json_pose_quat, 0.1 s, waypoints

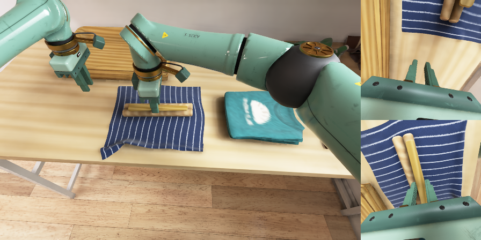R 534 95 832, 0 -1 -100, -100 -4 0, 22. L 589 316 854, 0 1 -100, -100 0 0, 20. Base. Head 3 54. Camera 195 4 1237, 58 3 -81, 5 -100 0
{"right": {"position": [0.534, 0.095, 0.832], "rotation": [0.001, 0.720, -0.694, 0.003], "gripper": 0.022}, "left": {"position": [0.589, 0.316, 0.854], "rotation": [0.001, -0.706, 0.708, 0.003], "gripper": 0.020}, "base": [0.000, 0.000, 0.000], "head": [0.050, 0.950]}

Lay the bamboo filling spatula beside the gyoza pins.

{"right": {"position": [0.547, 0.096, 0.830], "rotation": [0.001, 0.725, -0.689, 0.002], "gripper": 0.018}, "left": {"rotation": [0.000, -0.706, 0.709, 0.005]}, "head": [0.053, 0.949]}
